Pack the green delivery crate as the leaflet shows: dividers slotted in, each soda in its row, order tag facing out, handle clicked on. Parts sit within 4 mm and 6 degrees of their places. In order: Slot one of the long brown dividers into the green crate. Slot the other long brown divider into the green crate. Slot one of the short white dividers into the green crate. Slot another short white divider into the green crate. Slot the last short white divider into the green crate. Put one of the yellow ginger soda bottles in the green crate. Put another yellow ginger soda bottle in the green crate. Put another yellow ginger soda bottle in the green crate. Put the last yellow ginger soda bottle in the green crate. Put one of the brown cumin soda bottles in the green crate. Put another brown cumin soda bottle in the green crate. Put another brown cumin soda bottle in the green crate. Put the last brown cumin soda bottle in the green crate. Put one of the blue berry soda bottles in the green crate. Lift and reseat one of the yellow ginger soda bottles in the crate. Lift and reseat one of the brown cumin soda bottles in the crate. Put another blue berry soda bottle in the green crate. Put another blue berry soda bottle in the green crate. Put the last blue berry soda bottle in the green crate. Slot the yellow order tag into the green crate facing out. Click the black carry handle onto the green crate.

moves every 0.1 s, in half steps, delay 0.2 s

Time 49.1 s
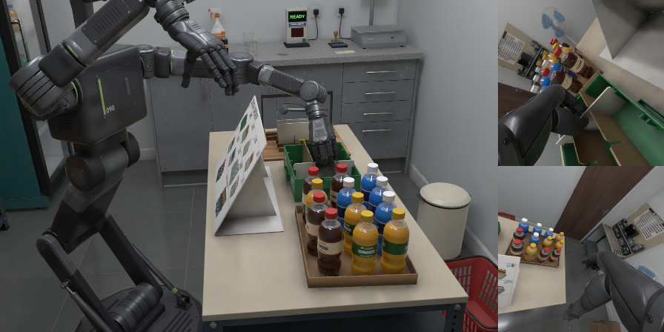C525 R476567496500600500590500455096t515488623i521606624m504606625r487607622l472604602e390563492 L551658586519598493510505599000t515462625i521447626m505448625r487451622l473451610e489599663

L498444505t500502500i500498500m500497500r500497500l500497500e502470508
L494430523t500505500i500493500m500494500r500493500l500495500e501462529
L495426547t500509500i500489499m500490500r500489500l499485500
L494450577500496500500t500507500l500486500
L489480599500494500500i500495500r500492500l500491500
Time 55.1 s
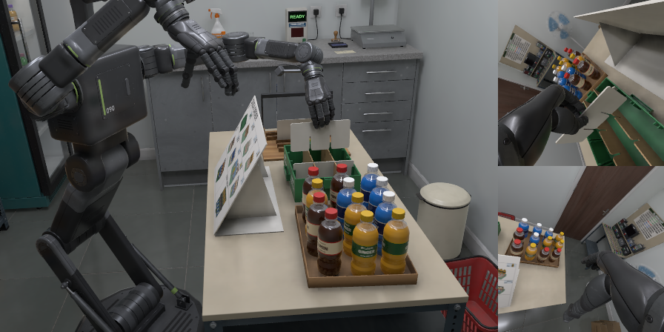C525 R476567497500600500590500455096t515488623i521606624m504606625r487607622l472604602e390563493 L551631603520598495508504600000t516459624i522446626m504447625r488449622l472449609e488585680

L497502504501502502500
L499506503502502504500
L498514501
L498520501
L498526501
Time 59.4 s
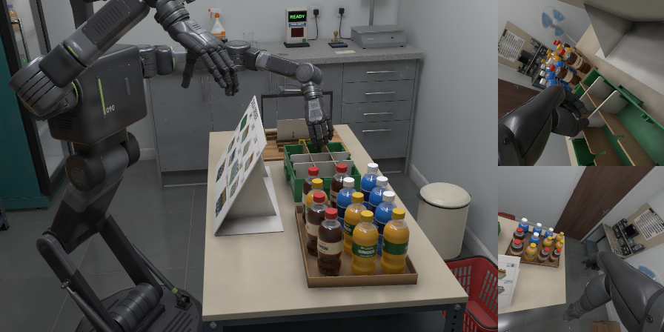C525 R476568496500600500590500455096t515488623i521606624m504606625r487607622l472604602e390563492 L550646606519598496508502600009t516465624i522440626m504440625r488442622l472443609e488592680

L489498613498494501500e468502583
L487502614500494500500e467504577
L489498613500496500500t499501500e460500573
L489496613500496500500
L488498611500494500500
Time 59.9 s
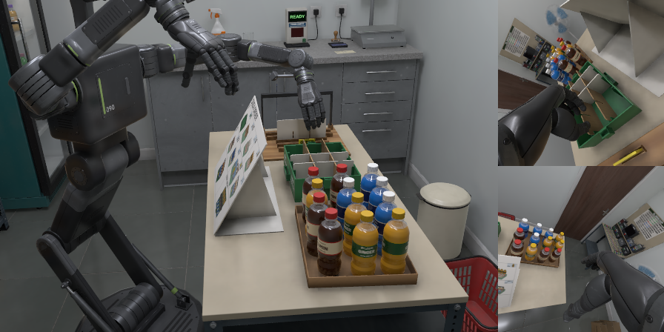C525 R476567497500600500590500455096t515488623i521606624m504606625r487607622l472604602e390563492 L548642634520598497503503600021t516471624i522435626m504435625r488434622l472432609e480590702

L488496611500494500500
L487498614500494500500
L489498613500494500500
L489504604500494500500
L490510592500496500500
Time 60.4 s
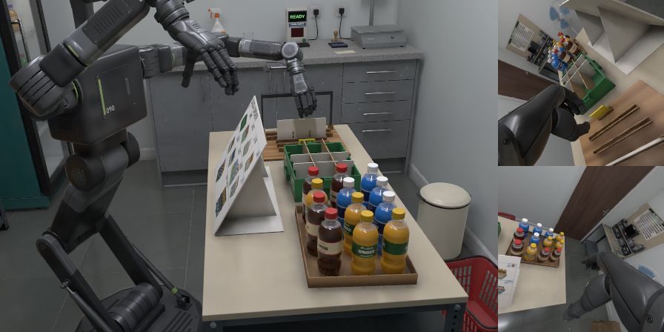C525 R476567497500600500590500456096t515488623i521606624m504606625r487607622l472604602e390563493 L545642665521598497498504600022t515472624i522435626m504435625r488434622l472432609e468591718

L492524564
L494534532
L496524511
hold
hold
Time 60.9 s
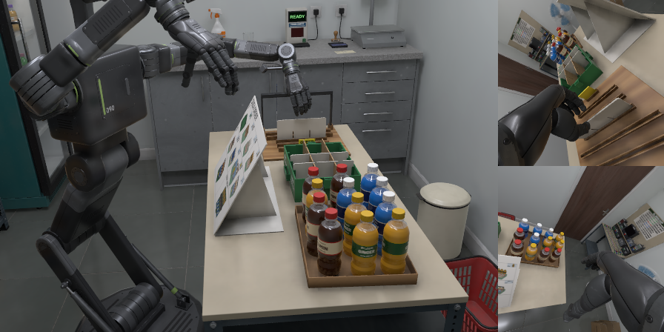C525 R476567497500600500590500455096t515488623i521606624m504606625r487607622l472604602e391563493 L543648682520598497496504600022t515472624i522435626m504435625r488434622l472432609e461592725

hold
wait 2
L496496497
hold
L498496496
hold
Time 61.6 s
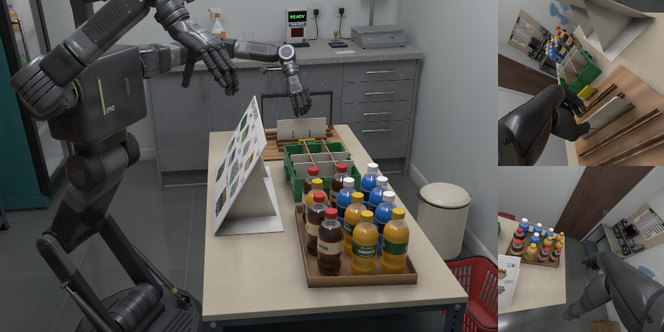C525 R476567497500600500590500455096t515488623i521606624m504606625r487607622l472604602e391563493 L543649682520598497496504600022t515472624i522435626m504435625r488434622l472432609e461593725

hold
hold
L500514500502498499500t500495500i499506500m500504501r500505500l500505500
L502530499e504500496
L504534498t500495500i500506500m500505500r500506500l500505500
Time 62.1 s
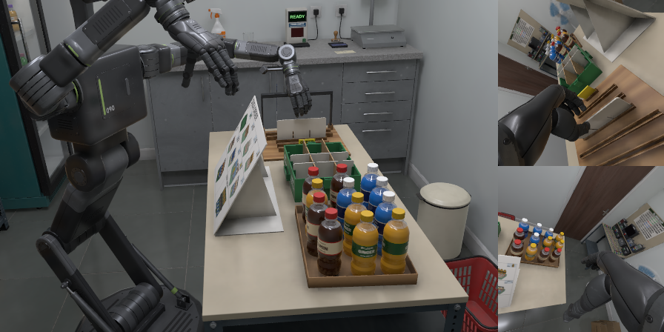C525 R476567497500600500590500455096t515488623i521606624m504606625r487607622l472604602e391563493 L543649682521598497496504600022t515471624i521435626m504435625r488434622l472432609e461593725

L506526499t500495500i500506500m500506500r500506500l500505500
L502520499t500496500i500506500m500506500r500506500l500505500
L499510498t500495500i500507500m500506500r500506500l500505500
L497502499t500495500m500506500r500506500l500505500
Lt500495500i500504499m500505500l501505500
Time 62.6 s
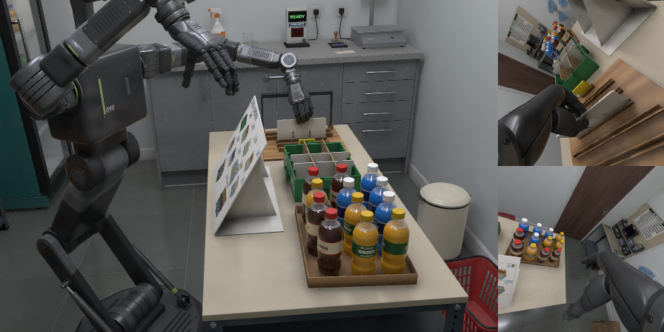C525 R477567497500600500590500455096t515488623i521606624m504606625r487607622l472604602e390563493 L545657682521598498495503600004t515463624i521445626m504444626r488444622l472441609e463594723

Lt501496498i500505498m500501499r500505499l501508500
Lt501490496i499506497m500501498r500502499
Lt502484494i499508497m501502498r500503499
L497492499
L497474499502502499500i499509497m500503499
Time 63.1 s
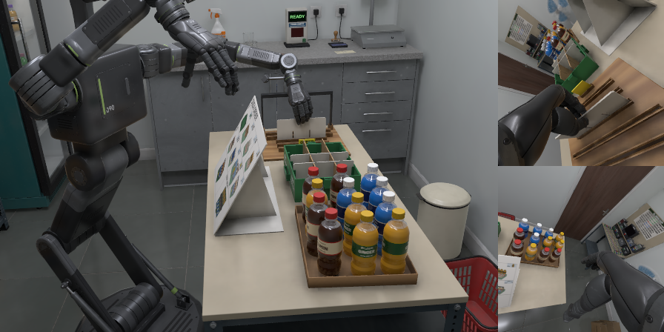C525 R477567497500600500590500455096t515488623i521606624m504606625r487607622l472604602e390563493 L545657682521598498495503600000t515462624i521448625m504447625r487448622l473451609e464594723

L497450499502504499500r501504498
L497420499500508500500
L496400497500510500500
L497392486500512500500r500501500
Re500502500 L500398469500512500500e518474482
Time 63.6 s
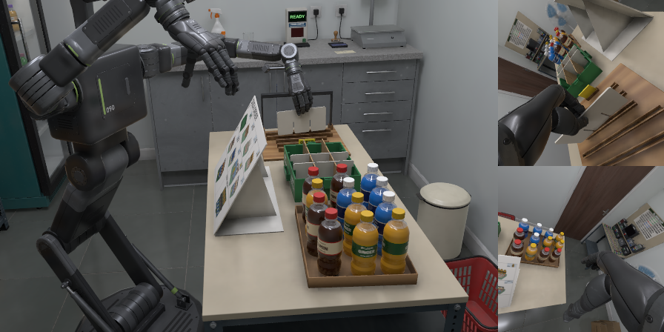C525 R476567497500600500590500455096t515488623i521606624m504606625r487607622l472604602e390563493 L545645682521598498499502600000t515461624i520447626m504448625r488450621l473451609e463592723

L503428438500508500500e523478475
L505460411500504500500e527482469
L504484395
L504494391
L504500391
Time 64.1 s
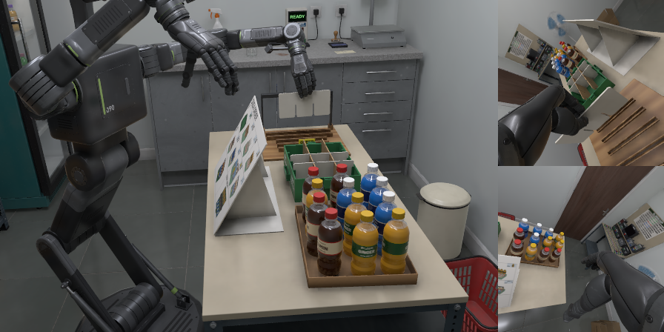C525 R476567497500600500590500455096t515488623i521606624m504606625r487607622l472604602e391563493 L546627667521598496507503600000t515461624i520447626m504448625r487450622l473451609e468587718

L504500391
L504500391
L503500394t500486495r500502499e532494444
L503502398497500499500e530490443
L503506407
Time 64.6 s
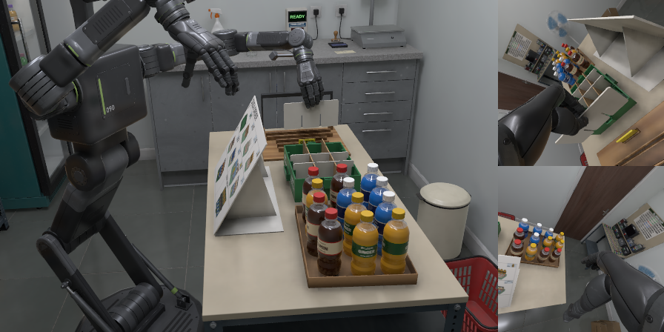C525 R476567497500600500590500455096t515488623i521606624m504606625r487607622l472604602e391563493 L548627638520598496507502600000t515461624i520447626m504448625r487450622l473451609e477586706

L502514432
L500518455
L499512480
hold
hold
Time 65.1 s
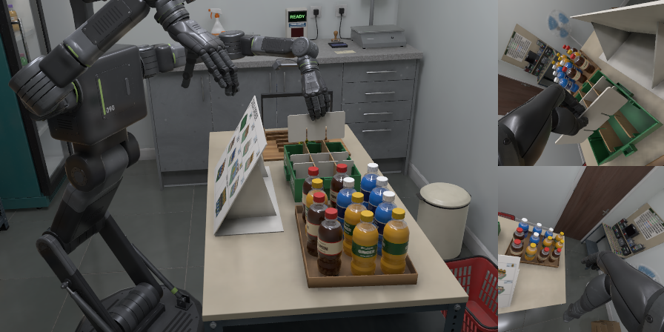C525 R476567496500600500590500455096t515488623i521606624m504606625r487607622l472604602e390563492 L550631619520598495507503600000t515461624i520447626m504448625r487450622l473451609e484585693

hold
hold
hold
L497502499499502503500
L499506498496504504500
L499512498
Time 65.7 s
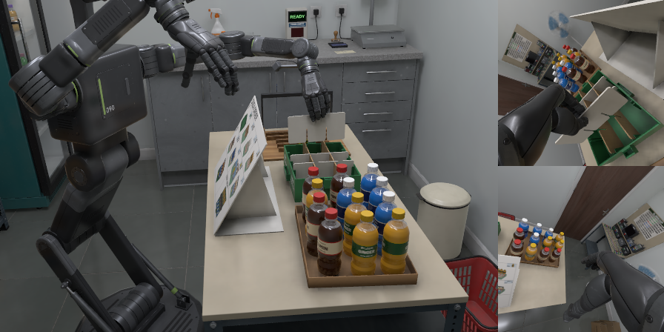C525 R476567497500600500590500455096t515488623i521606624m504606625r487607622l472604602e390563492 L550631619521598495507503600000t515461624i520447626m504448625r487450622l473451609e484586693

L498520501
L496526500
L497528499
L498518501
hold
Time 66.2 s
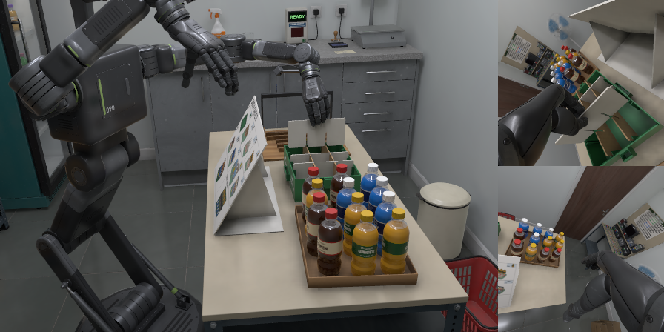C525 R476567497500600500590500455096t515488623i521606624m504606625r487607622l472604602e390563492 L550636619519598493508506599000t515461624i520447626m504448625r487450622l473451609e484589692

hold
hold
L496498500501500502500
hold
L497502499
L497506499
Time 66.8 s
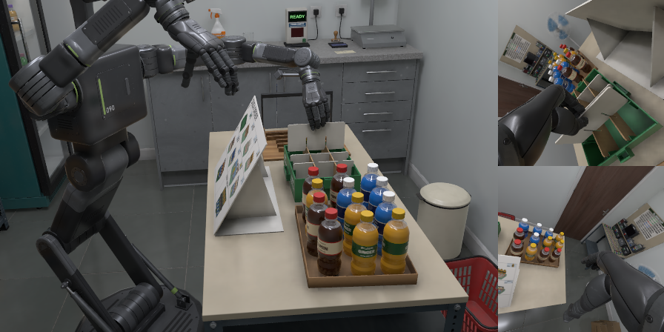C525 R476567497500600500590500455096t515488623i521606624m504606625r487607622l472604602e390563492 L550639619518598493508505600000t515461624i520447626m504448625r487450622l473451609e484590692

L497508499
L497508499
L498508501
L498504501t499486495m500501499r501502499
hold
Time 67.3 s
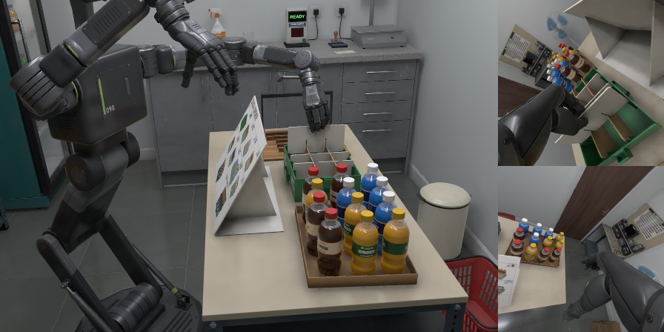C525 R476567497500600500590500455096t515488623i521606624m504606625r487607622l472604602e390563492 L550641619518598493508505600000t515461624i520447626m504448625r487450622l473451609e485591692

hold
L496524500
L496550500
L496564502499500498500e499524498
L498560501e502522495
